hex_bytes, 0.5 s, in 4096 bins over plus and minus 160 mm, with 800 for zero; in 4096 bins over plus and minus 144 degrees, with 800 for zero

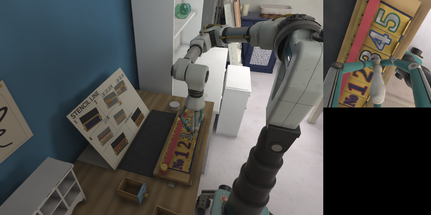R 130 648 676, 0 100 0, 92 0 -39, 16, tips 0 -13 199, 12 7 199, -13 8 199. Base. Camera 716, -1 60 80, 100 2 0

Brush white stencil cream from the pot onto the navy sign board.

72F76A786800800800FEA800800800800800800800800800800800800
